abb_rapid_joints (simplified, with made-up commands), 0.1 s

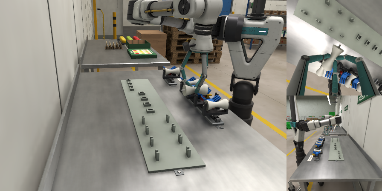R joints 109 46 -94 107 -77 98 22, 454 -149 147, -6 -6 -100, -77 -63 9, 17, tips 0 -21 199, 8 9 197, -8 9 197. Torso joints 291. Base. Camera 1272 65 438, -82 -43 -37, -47 88 2
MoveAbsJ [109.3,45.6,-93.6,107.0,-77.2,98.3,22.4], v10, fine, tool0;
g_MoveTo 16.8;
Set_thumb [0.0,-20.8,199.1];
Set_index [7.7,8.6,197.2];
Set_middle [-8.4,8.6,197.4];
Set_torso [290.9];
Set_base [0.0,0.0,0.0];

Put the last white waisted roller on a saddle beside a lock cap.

MoveAbsJ [109.8,46.2,-93.9,118.5,-73.3,97.7,33.3], v500, fine, tool0;
g_MoveTo 1.9;
Set_thumb [0.0,-10.0,196.4];
Set_index [4.2,2.9,194.9];
Set_middle [-4.1,2.3,195.6];
Set_torso [293.5];
